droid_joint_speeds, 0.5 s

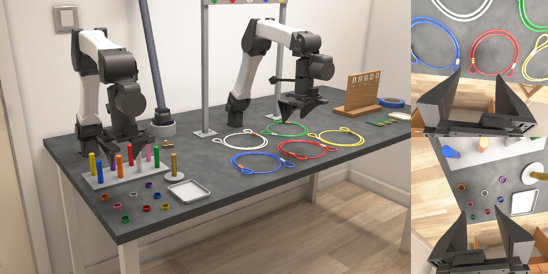R joints 0 26 73 79 88 -4, 412 -295 117, 4 3 -100, -8 100 3, 61. L joints 0 23 75 80 90 0, 398 300 128, 4 0 -100, 1 100 0, 75. Camera 1300 -556 514, -81 47 -35, 50 87 0

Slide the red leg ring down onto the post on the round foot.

[0.09, 0.57, -0.52, -0.09, 0.02, 0.01, 0.44, 0.00, 0.00, 0.00, 0.00, 0.00, 0.00, 0.00]
